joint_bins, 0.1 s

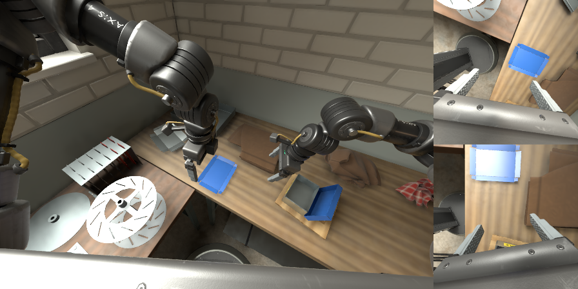R joints 83 46 -81 128 -78 -9 92, 452 -200 934, 16 29 -94, 97 -21 10, 100. L joints 128 6 -114 124 -54 21 -82, 390 62 1036, 0 2 -100, 95 -32 0, 110. Torso joints 730. Base. Head 3 49. Camera 129 3 1423, 66 3 -75, 5 -100 0

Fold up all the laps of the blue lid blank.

137 104 107 113 138 127 139 232 124 137 121 135 128 120 164 255 131 128 128 128 128 128
